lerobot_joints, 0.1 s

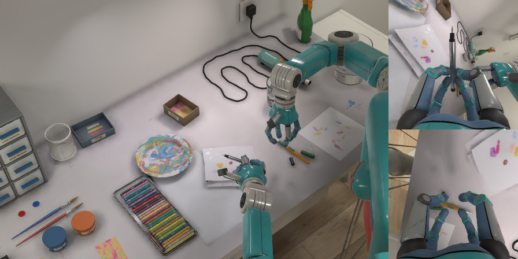R joints 32 67 -25 131 -96 95 -52, 340 -284 98, -1 20 -98, 38 -91 -19, 32, tips 0 -23 123, 23 0 123, 0 23 123, -22 0 123. L joints 72 24 -80 95 -128 15 39, 432 -161 115, 16 -91 -38, 38 -30 87, 11, tips 0 11 123, 14 0 123, 0 -13 123, -11 0 122. Torso joints 369. Camera 362 917 1403, 14 -68 -72, -99 -14 -6
{"right_j1.pos": 31.6, "right_j2.pos": 67.0, "right_j3.pos": -25.0, "right_j4.pos": 131.0, "right_j5.pos": -95.7, "right_j6.pos": 94.8, "right_j7.pos": -52.3, "right_grip.pos": 25, "right_thumb_x.pos": 0.0, "right_thumb_y.pos": -22.5, "right_thumb_z.pos": 122.9, "right_index_x.pos": 22.8, "right_index_y.pos": 0.0, "right_index_z.pos": 123.1, "right_middle_x.pos": 0.0, "right_middle_y.pos": 22.6, "right_middle_z.pos": 123.0, "right_ring_x.pos": -22.2, "right_ring_y.pos": 0.0, "right_ring_z.pos": 123.0, "left_j1.pos": 72.1, "left_j2.pos": 24.0, "left_j3.pos": -79.6, "left_j4.pos": 94.6, "left_j5.pos": -127.7, "left_j6.pos": 14.8, "left_j7.pos": 39.3, "left_grip.pos": 9, "left_thumb_x.pos": 0.0, "left_thumb_y.pos": 11.4, "left_thumb_z.pos": 122.5, "left_index_x.pos": 13.6, "left_index_y.pos": 0.0, "left_index_z.pos": 122.7, "left_middle_x.pos": 0.0, "left_middle_y.pos": -13.3, "left_middle_z.pos": 122.8, "left_ring_x.pos": -11.5, "left_ring_y.pos": 0.0, "left_ring_z.pos": 122.4, "t1.pos": 368.9}

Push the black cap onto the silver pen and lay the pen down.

{"right_j1.pos": 33.3, "right_j2.pos": 67.5, "right_j3.pos": -28.9, "right_j4.pos": 135.2, "right_j5.pos": -98.7, "right_j6.pos": 98.7, "right_j7.pos": -71.0, "right_grip.pos": 25, "right_thumb_x.pos": 0.0, "right_thumb_y.pos": -22.6, "right_thumb_z.pos": 122.9, "right_index_x.pos": 22.5, "right_index_y.pos": 0.0, "right_index_z.pos": 123.0, "right_middle_x.pos": 0.0, "right_middle_y.pos": 22.4, "right_middle_z.pos": 123.0, "right_ring_x.pos": -22.6, "right_ring_y.pos": 0.0, "right_ring_z.pos": 122.7, "left_j1.pos": 72.1, "left_j2.pos": 24.0, "left_j3.pos": -79.6, "left_j4.pos": 94.6, "left_j5.pos": -127.7, "left_j6.pos": 14.9, "left_j7.pos": 39.3, "left_grip.pos": 0, "left_thumb_x.pos": 1.0, "left_thumb_y.pos": -2.7, "left_thumb_z.pos": 114.5, "left_index_x.pos": -8.4, "left_index_y.pos": -1.0, "left_index_z.pos": 109.7, "left_middle_x.pos": 3.0, "left_middle_y.pos": 9.7, "left_middle_z.pos": 108.8, "left_ring_x.pos": 7.6, "left_ring_y.pos": -1.0, "left_ring_z.pos": 111.1, "t1.pos": 368.9}
